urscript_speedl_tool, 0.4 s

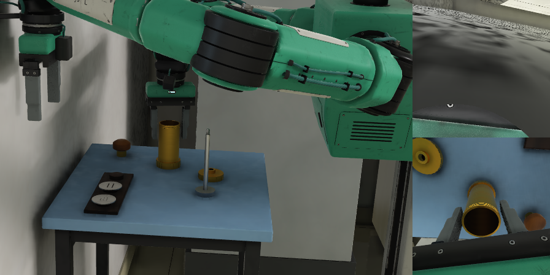R -66 476 1561, 0 100 0, -98 0 -18, 59. L -256 296 1110, 0 100 0, 4 0 100, 110. Camera 557, 1 30 96, 100 -4 0

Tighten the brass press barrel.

speedl(in_tool([0.000, -0.001, -0.094, 0.00, -0.01, -1.93]), a=5) # right
rq_move(117) # right
speedl(in_tool([-0.001, 0.000, -0.001, 0.00, 0.00, 0.00]), a=5) # left
rq_move(0) # left
